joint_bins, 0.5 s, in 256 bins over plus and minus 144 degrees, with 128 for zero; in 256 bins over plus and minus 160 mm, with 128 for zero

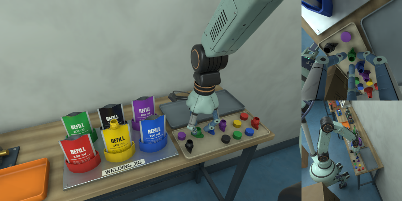R joints 21 5 129 7 36 54, 307 -125 48, -1 0 -100, 17 -99 0, 32, tips 0 -23 146, 21 12 147, -21 12 146. Torso joints 166. Camera 33 278 523, 63 -48 -61, -63 -78 -4

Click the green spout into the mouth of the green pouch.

128 129 128 128 127 128 7 128 135 128 122 124 128 133 125 128 128
